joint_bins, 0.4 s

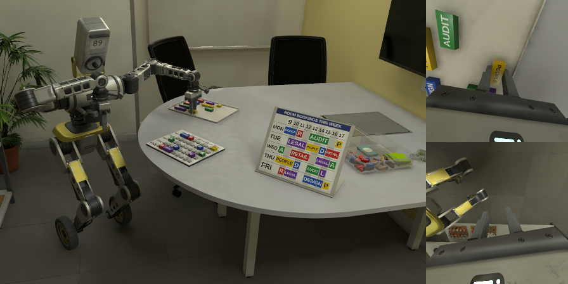R joints 115 36 -86 117 -64 97 8, 329 -98 172, 0 0 -100, 97 -25 0, 35. L joints 85 127 -88 108 -88 88 -4, 154 583 25, 0 0 -100, 24 -97 0, 23. Torso joints 228. Base. Camera 1829 -867 896, -64 63 -44, 68 73 4

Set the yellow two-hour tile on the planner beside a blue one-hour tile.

128 128 128 128 128 128 128 82 124 112 169 137 142 161 98 0 128 128 128 128
